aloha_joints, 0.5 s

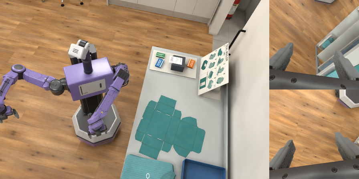R joints 78 134 121 112 -21 -137 34, 188 -595 162, 0 0 -100, 0 100 0, 94. L joints 142 -10 47 67 7 -96 77, 496 -64 175, 0 0 -100, 0 100 0, 94. Torso joints 663. Base. Camera 1051 -120 1630, -47 24 -85, 35 93 7
[2.470, -0.171, 0.818, 1.167, 0.126, -1.668, 1.336, 1.00, 1.356, 2.347, 2.120, 1.949, -0.373, -2.390, 0.591, 1.00, 0.663, 0.000, 0.000, 0.000]

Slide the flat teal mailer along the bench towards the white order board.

[2.473, -0.170, 0.819, 1.172, 0.125, -1.665, 1.336, 1.00, 1.357, 2.349, 2.120, 1.951, -0.372, -2.390, 0.590, 1.00, 0.663, 0.039, 0.000, 0.003]
